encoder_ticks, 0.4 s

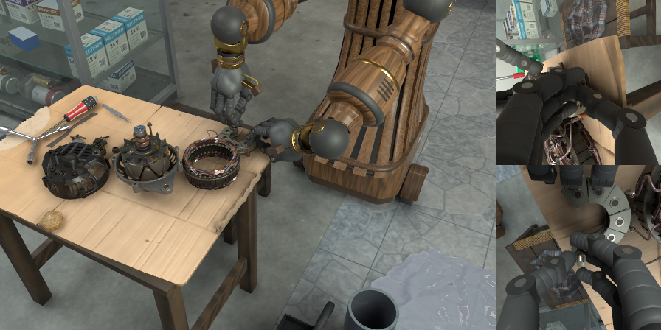R joints 8 -7 94 -7 -102 14, 489 -195 551, 0 0 -100, 97 -25 0, 8, tips 0 -11 145, 23 0 145, 0 14 147, -23 3 145. L joints 36 -14 26 45 -81 -117, 513 -111 526, -29 -79 -54, 20 50 -84, 0, tips 0 6 144, 23 -3 145, 0 -7 147, -23 -7 147. Torso joints 583. Camera 1271 288 1242, -64 -37 -68, -48 88 -2
2135,1972,3117,1968,893,2208,8,0,-11,145,23,0,145,0,14,147,-23,3,145,2460,1889,2341,2561,1128,720,0,0,6,144,23,-3,145,0,-7,147,-23,-7,147,583

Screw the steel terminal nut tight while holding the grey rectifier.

2135,1971,3116,1971,896,2735,0,0,-5,142,23,0,145,0,9,145,-23,3,145,2463,1888,2333,2560,1132,719,0,0,3,142,23,-3,145,0,-3,145,-23,-2,145,582
